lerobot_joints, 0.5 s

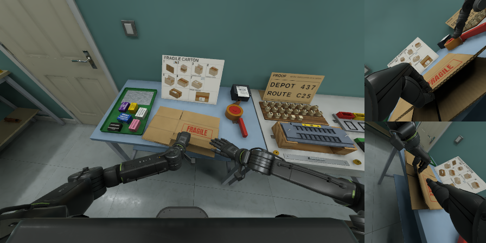R joints 14 69 -56 130 20 -39 40, 370 -192 941, 9 4 -100, 82 56 10, 24, tips 47 87 62, 22 120 81, 4 128 86, -15 122 82, -34 103 71. L joints 30 23 -77 101 -27 -56 77, 477 -33 917, 42 -16 -89, -85 27 -45, 1, tips 14 -21 104, 17 -33 102, 4 -35 103, -11 -39 102, -23 -40 92. Torso joints 866. Base. Head 0 52. Camera 128 -2 1529, 61 0 -79, 0 -100 0
{"right_j1.pos": 13.7, "right_j2.pos": 69.0, "right_j3.pos": -55.8, "right_j4.pos": 129.7, "right_j5.pos": 19.7, "right_j6.pos": -38.9, "right_j7.pos": 39.6, "right_grip.pos": 30, "right_thumb_x.pos": 46.6, "right_thumb_y.pos": 87.4, "right_thumb_z.pos": 62.5, "right_index_x.pos": 22.1, "right_index_y.pos": 120.2, "right_index_z.pos": 81.2, "right_middle_x.pos": 3.7, "right_middle_y.pos": 128.5, "right_middle_z.pos": 86.1, "right_ring_x.pos": -14.9, "right_ring_y.pos": 121.8, "right_ring_z.pos": 81.9, "right_little_x.pos": -33.9, "right_little_y.pos": 103.5, "right_little_z.pos": 71.2, "left_j1.pos": 29.6, "left_j2.pos": 23.4, "left_j3.pos": -76.6, "left_j4.pos": 100.9, "left_j5.pos": -26.7, "left_j6.pos": -55.6, "left_j7.pos": 77.3, "left_grip.pos": 1, "left_thumb_x.pos": 14.0, "left_thumb_y.pos": -21.1, "left_thumb_z.pos": 103.5, "left_index_x.pos": 16.9, "left_index_y.pos": -33.0, "left_index_z.pos": 101.9, "left_middle_x.pos": 3.7, "left_middle_y.pos": -35.5, "left_middle_z.pos": 103.3, "left_ring_x.pos": -10.5, "left_ring_y.pos": -38.6, "left_ring_z.pos": 102.5, "left_little_x.pos": -22.8, "left_little_y.pos": -40.1, "left_little_z.pos": 91.9, "t1.pos": 865.9, "forward.pos": 0.0, "left.pos": 0.0, "turn_left.pos": 0.0, "pan.pos": -0.1, "tilt.pos": 52.1}

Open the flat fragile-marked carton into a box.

{"right_j1.pos": -11.2, "right_j2.pos": 46.0, "right_j3.pos": -57.7, "right_j4.pos": 131.4, "right_j5.pos": -29.5, "right_j6.pos": -56.7, "right_j7.pos": 62.7, "right_grip.pos": 30, "right_thumb_x.pos": 46.8, "right_thumb_y.pos": 87.2, "right_thumb_z.pos": 62.4, "right_index_x.pos": 22.1, "right_index_y.pos": 120.5, "right_index_z.pos": 80.8, "right_middle_x.pos": 3.8, "right_middle_y.pos": 128.1, "right_middle_z.pos": 86.5, "right_ring_x.pos": -14.8, "right_ring_y.pos": 121.8, "right_ring_z.pos": 82.0, "right_little_x.pos": -33.9, "right_little_y.pos": 103.5, "right_little_z.pos": 71.2, "left_j1.pos": 36.1, "left_j2.pos": 22.3, "left_j3.pos": -75.9, "left_j4.pos": 100.1, "left_j5.pos": -4.2, "left_j6.pos": -59.5, "left_j7.pos": 67.1, "left_grip.pos": 0, "left_thumb_x.pos": 15.4, "left_thumb_y.pos": -45.7, "left_thumb_z.pos": 95.2, "left_index_x.pos": 14.8, "left_index_y.pos": -21.8, "left_index_z.pos": 95.0, "left_middle_x.pos": 4.8, "left_middle_y.pos": -28.1, "left_middle_z.pos": 99.3, "left_ring_x.pos": -10.5, "left_ring_y.pos": -38.6, "left_ring_z.pos": 102.5, "left_little_x.pos": -23.4, "left_little_y.pos": -40.9, "left_little_z.pos": 91.8, "t1.pos": 866.1, "forward.pos": 0.0, "left.pos": 0.0, "turn_left.pos": 0.0, "pan.pos": 0.1, "tilt.pos": 52.1}
